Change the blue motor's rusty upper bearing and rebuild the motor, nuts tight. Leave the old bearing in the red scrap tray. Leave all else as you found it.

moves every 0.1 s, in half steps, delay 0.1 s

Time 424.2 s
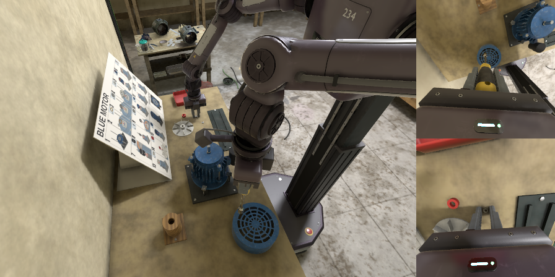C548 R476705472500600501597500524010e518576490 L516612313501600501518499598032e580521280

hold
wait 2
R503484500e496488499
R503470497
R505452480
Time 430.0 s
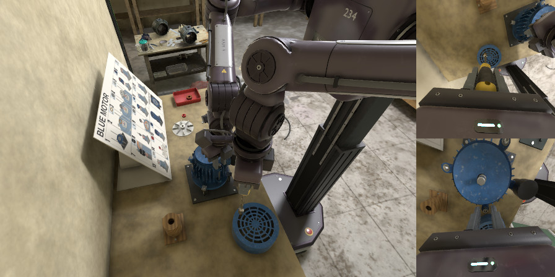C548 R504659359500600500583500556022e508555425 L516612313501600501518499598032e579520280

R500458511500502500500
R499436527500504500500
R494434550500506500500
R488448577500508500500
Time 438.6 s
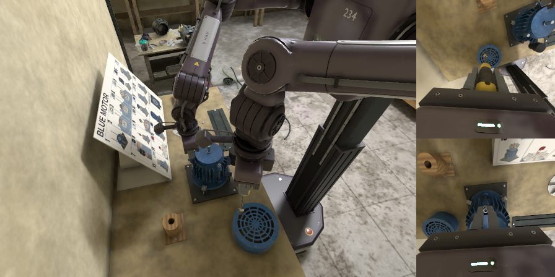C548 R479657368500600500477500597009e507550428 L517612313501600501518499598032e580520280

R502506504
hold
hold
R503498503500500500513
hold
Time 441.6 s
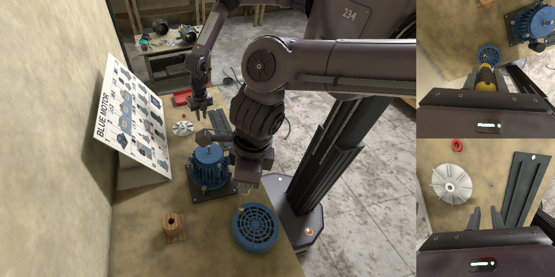C548 R485689451500600500592500539022e517566493 L516612314501600501518499598032e580521280

R504522537500518500500
R502510518500510500500
R503504506
hold
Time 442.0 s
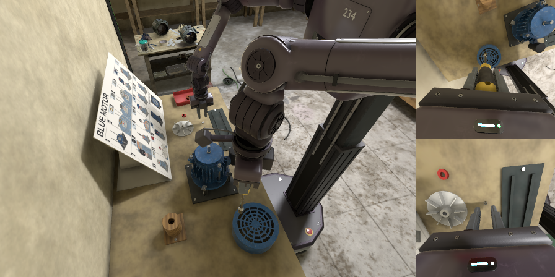C548 R485694460500600500597500524022e520569496 L516612314501600501518499598032e580521280

hold
hold
hold
R503496497
R503496494
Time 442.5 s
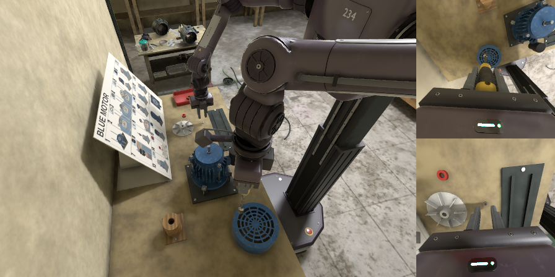C548 R485695460500600500597500524022e520569496 L516612314501600501518499598032e580521280

hold
hold
hold
R501508501
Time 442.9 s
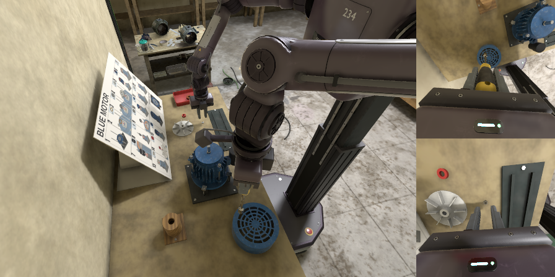C548 R485695459500600500597500524022e520569496 L516612313501600501518499598032e580521280

R501518501
R503532500
R503542500
R503538500
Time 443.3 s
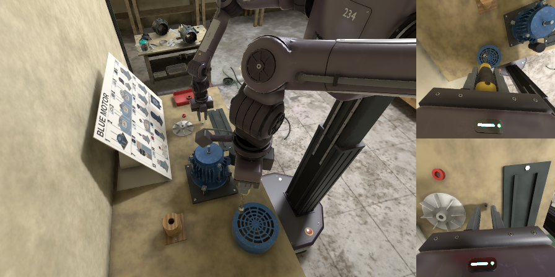C548 R486700459500600500597500524022e519571494 L516612313501600501518499598032e580521280

R500524500
R503510500
hold
R503498500
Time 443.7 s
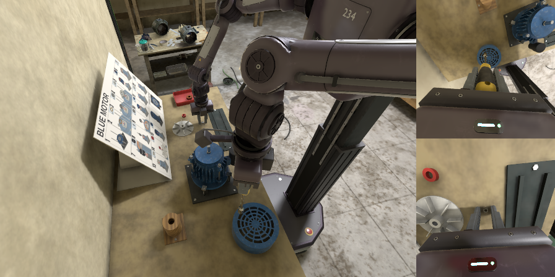C548 R485705459500600500597500524022e519575491 L516612313501600501518499598032e580521280

R501498501499500501478
hold
R503498500500500500500
hold
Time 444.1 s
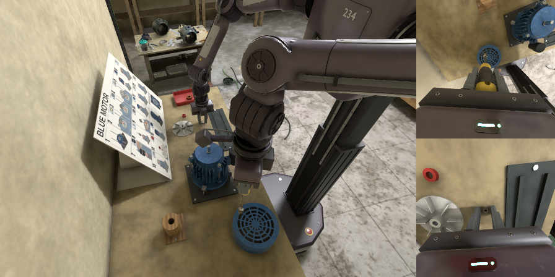C548 R485705459500600500597500524022e519575491 L516612313501600501518499598032e580521280

hold
hold
hold
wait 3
R503486500
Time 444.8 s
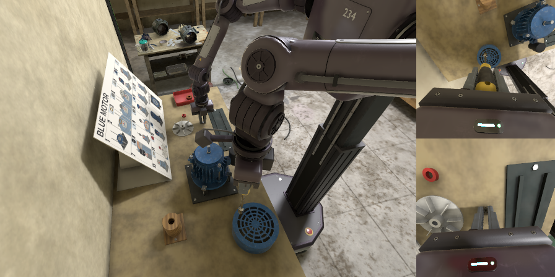C548 R485705459500600500597500524009e519575491 L516612313501600501518499598032e580521280

R503470497
R502452483500504500500
R507438463500506500500
R512430435500508500500
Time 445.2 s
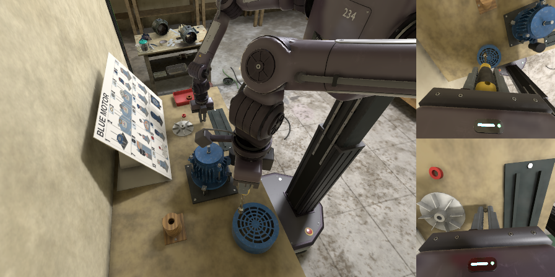C548 R486699458500600500597500523009e519572494 L516612314501600501518499598032e580521280

R517430412501512499500
R518432402501514499500e474484467
R517434400500514500500e471486458
R518434402500514500500e469488451
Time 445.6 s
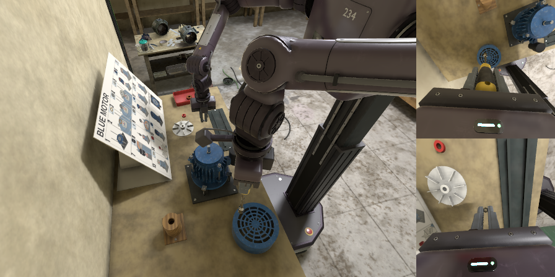C548 R488684440500600500599500515009e517568492 L516612314501600501518499598032e580520280

R520432400500514500500
R518432402500514500500
R518434402501514499500
R518434402500514497500
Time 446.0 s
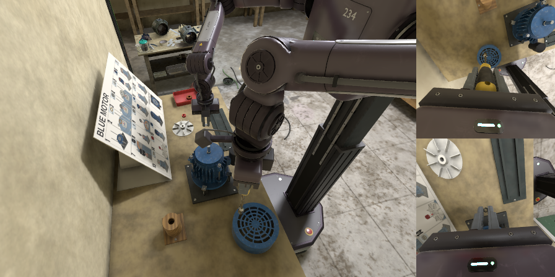C548 R491671421499600500600501505009e511565481 L516612313501600501518499598032e580520280

R519436405499514499500e475486427
R517452412500512500500e478480424
R516472422500510500500e482476423
R511488442500508500500e490484441
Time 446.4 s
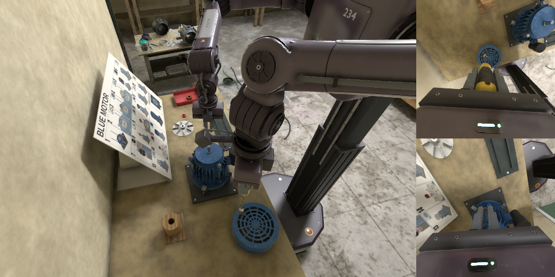C548 R495657398500600500600500494009e505562466 L516612313501600501518499598032e580520280

R508498466e495494459
R504502487500502500500e498502479
hold
hold
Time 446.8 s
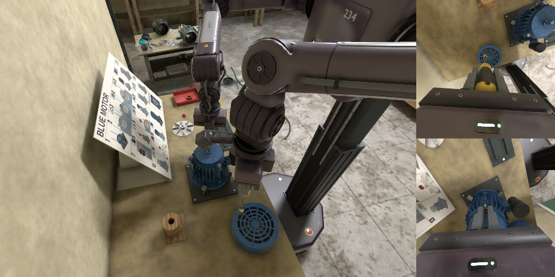C548 R497656388500600501599500490009e504560456 L517612313501600501518499598032e580521280

hold
hold
hold
hold
